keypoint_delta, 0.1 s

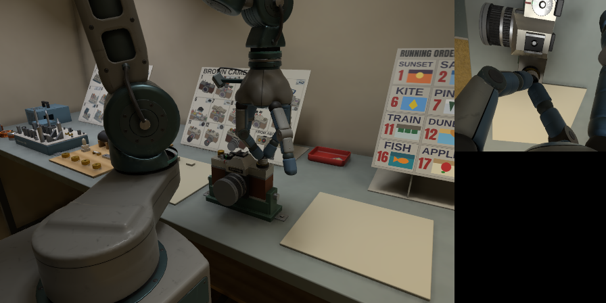R 67 204 550, 0 100 0, 95 0 32, 0, tips 0 -9 158, 102 0 154, 0 10 158, -107 0 150. Base. Camera 350, -1 35 94, 100 3 0

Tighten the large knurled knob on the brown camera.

R500501500501500513502500491t500515491i497500502m500478486r502500502 B500500500
